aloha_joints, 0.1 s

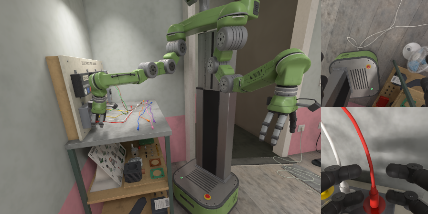R joints -8 45 29 17 14 -110 -19, 692 -209 910, 7 -36 -93, 49 83 -29, 27, tips 18 -22 131, 18 21 130, -18 21 131, -18 -22 131. L joints 61 -40 83 72 114 155 -135, 241 479 920, 0 -1 -100, 99 -14 0, 126, tips 18 74 147, 18 -74 147, -18 -74 147, -18 74 147. Torso joints 715. Base. Camera 875 598 1199, -58 -76 -28, -78 62 -7
[1.061, -0.706, 1.455, 1.263, 1.988, 2.710, -2.360, 1.00, 0.018, 0.074, 0.147, 0.018, -0.074, 0.147, -0.018, -0.074, 0.147, -0.018, 0.074, 0.147, -0.133, 0.791, 0.507, 0.303, 0.241, -1.918, -0.328, 0.21, 0.018, -0.022, 0.131, 0.018, 0.021, 0.130, -0.018, 0.021, 0.131, -0.018, -0.022, 0.131, 0.715, 0.000, 0.000, 0.000]

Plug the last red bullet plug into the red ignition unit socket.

[1.062, -0.707, 1.456, 1.264, 1.988, 2.710, -2.360, 1.00, 0.018, 0.074, 0.147, 0.018, -0.074, 0.147, -0.018, -0.074, 0.147, -0.018, 0.074, 0.147, -0.149, 0.728, 0.599, 0.313, 0.272, -1.979, -0.297, 0.20, 0.018, -0.021, 0.131, 0.018, 0.021, 0.131, -0.018, 0.021, 0.131, -0.018, -0.021, 0.131, 0.715, 0.000, 0.000, 0.000]
